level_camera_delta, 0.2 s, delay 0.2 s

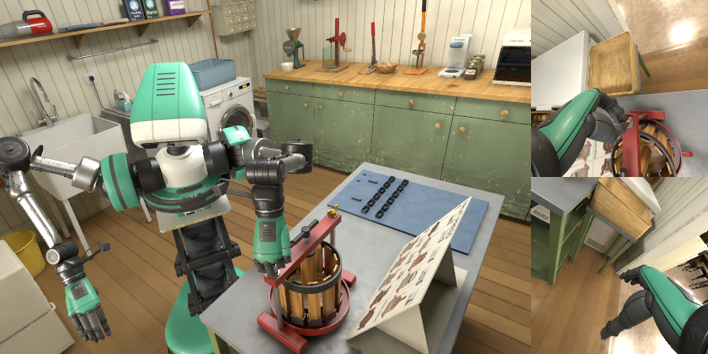R -559 775 593, 0 100 0, 59 0 -80, 96, tips 15 -12 123, 21 105 125, 4 106 125, -12 107 122, -28 104 102. L -41 532 523, 10 94 33, 14 -34 93, 1, tips 15 -38 123, 23 -52 123, 5 -56 124, -10 -43 56, -22 -42 51. Base. Camera 808, -5 50 86, 99 10 0

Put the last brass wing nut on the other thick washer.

R500500500t500500500i500501500m500500500r500500500l500500500 L500502500500500499499t502489496i499503499m500505498r500500500l501500501 B500500500
